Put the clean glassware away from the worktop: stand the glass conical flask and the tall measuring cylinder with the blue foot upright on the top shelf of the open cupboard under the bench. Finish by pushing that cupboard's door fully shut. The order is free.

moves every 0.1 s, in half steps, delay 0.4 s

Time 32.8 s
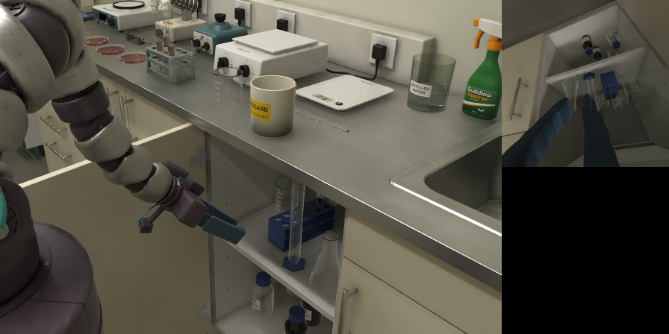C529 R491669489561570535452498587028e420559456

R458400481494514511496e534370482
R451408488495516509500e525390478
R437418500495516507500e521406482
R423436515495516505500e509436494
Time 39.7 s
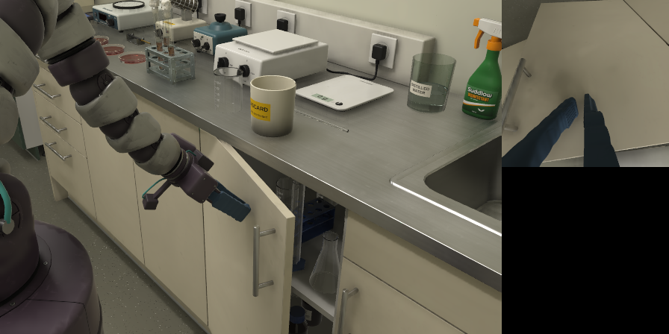C529 R498654483559572535449500586016e423544454

R530496507502494498500
R527498506502494498500
R523498506
R522496509504496497500
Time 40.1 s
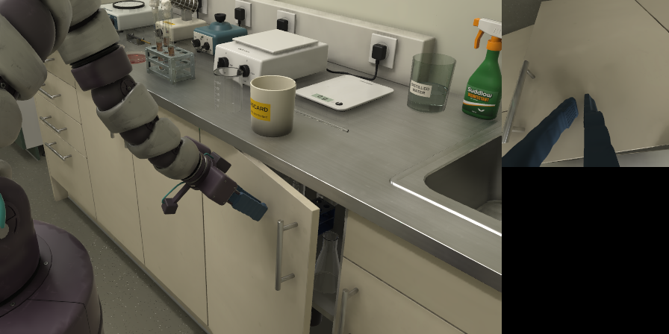C529 R506655485559570540444500583016e433546454

R520494509504494497500
R517496507
R517496507502496498500
R517498507502496498500
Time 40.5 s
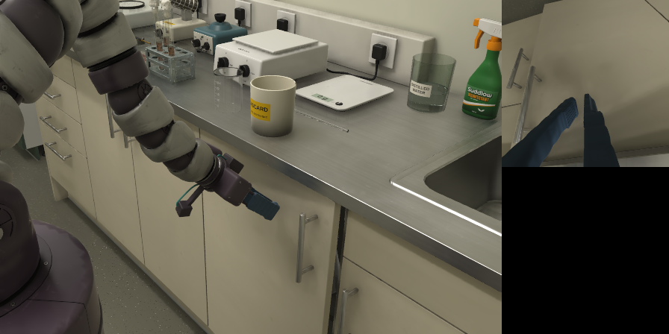C529 R512655487559569542441500581016e440547454

R517498507502496500500
R513498506502496500500
R508496501
hold
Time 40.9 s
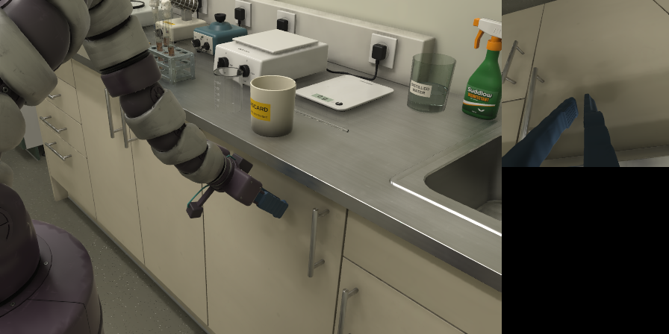C529 R516655489558568545439500579016e445548453

hold
hold
hold
hold
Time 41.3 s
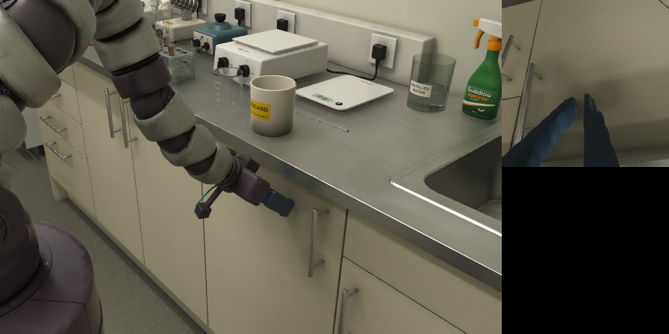C529 R519655490558567547437500578016e449548453

R496498499
hold
hold
R498496498
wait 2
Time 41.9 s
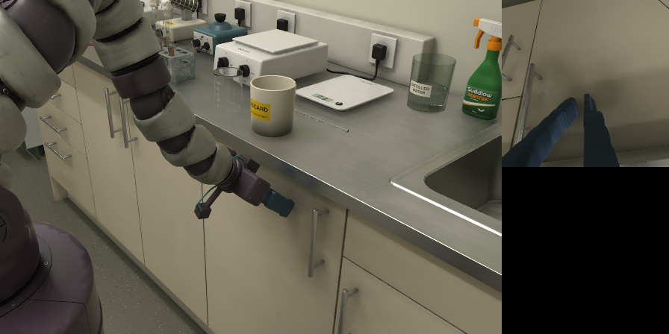C529 R519655490557567547437500578016e449548453

R481492483498500500510
R461486464496500503540
R443478449497500505500
R431474439493502507540
R427470437491502510540
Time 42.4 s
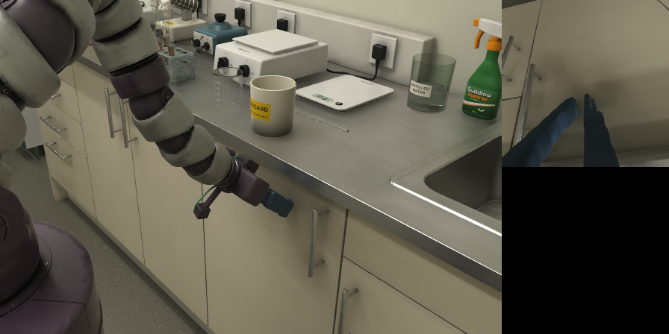C529 R518655490558567547437500578016e449548453

R433472438491502510540
R447476452493500507527
R464486469493500505500
R483492483
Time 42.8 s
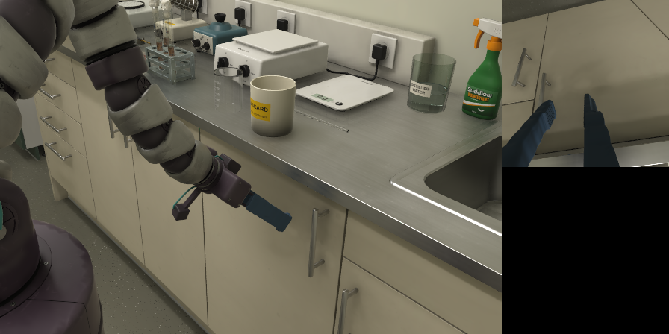C529 R507652480555571545437500578069e439542451

R495494493498502502500
hold
Re514494502
hold
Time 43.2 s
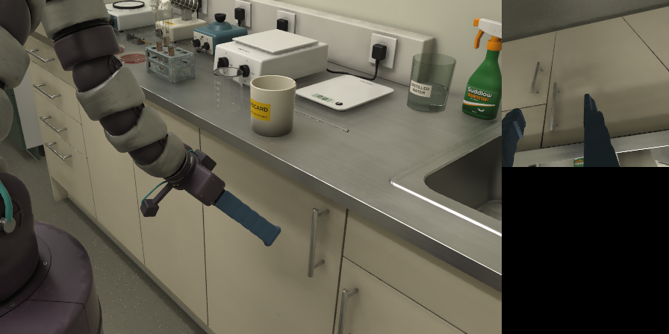C529 R495647470551576541437500578116e432534447

hold
R500498498
hold
hold
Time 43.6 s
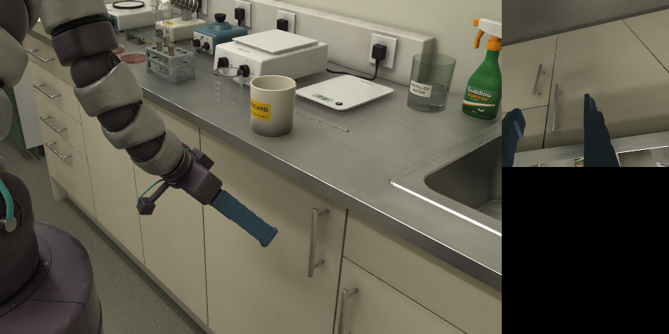C529 R494647469550577540438500578116e433532447

hold
hold
hold
hold
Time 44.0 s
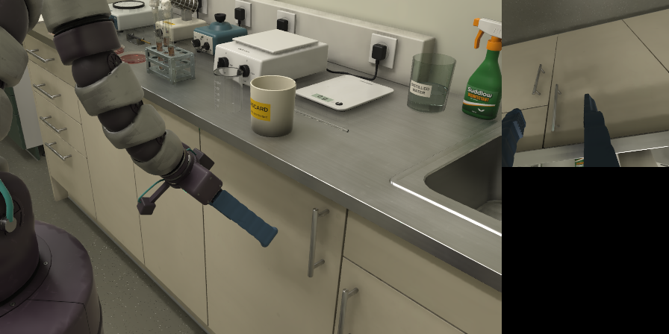C529 R494647469550577540438500578116e434532447

hold
hold
hold
hold
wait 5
